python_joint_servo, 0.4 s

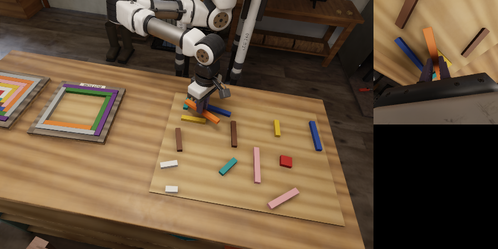R joints 65 99 -81 128 -78 90 6, 612 10 82, 1 3 -100, 85 -52 0, 16. Torso joints 577. Base. Camera 1125 13 641, -61 -6 -79, -17 98 6
arm.servo_j([1.129, 1.724, -1.415, 2.241, -1.354, 1.568, 0.104])
arm.gripper.move(0.016)
torso.move(0.577)
base.move(0.000, 0.000, 0.000)

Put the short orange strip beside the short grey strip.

arm.servo_j([1.344, 1.707, -1.423, 2.151, -1.370, 1.591, -0.003])
arm.gripper.move(0.009)
